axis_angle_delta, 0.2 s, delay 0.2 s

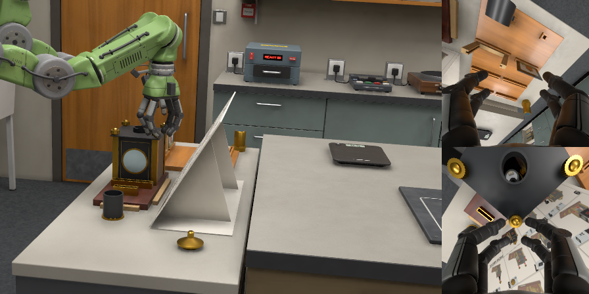R 488 114 174, 0 0 -100, 71 70 0, 32, tips 18 -23 146, 18 24 147, -18 17 145, -18 -18 145. L 439 468 172, 18 8 -98, -38 92 0, 93, tips 18 54 147, 18 -54 146, -18 -54 147, -18 54 147. Base. Camera 767 -1437 543, -7 97 -25, 99 9 6

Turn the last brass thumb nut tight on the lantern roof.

right position: 0.5 1.4 0.1; rotation: 0.00 0.00 1.00 51.3; gripper: 3.1; thumb: 0.0 0.0 0.0; index: 0.0 -0.1 0.0; middle: 0.0 0.5 0.2; ring: 0.0 -0.5 0.2
left position: 0.0 0.0 0.0; gripper: 9.3; thumb: 0.0 0.0 0.0; index: 0.0 0.0 0.0; middle: 0.0 0.0 0.0; ring: 0.0 0.0 0.0
base: 0.0 0.0 0.0
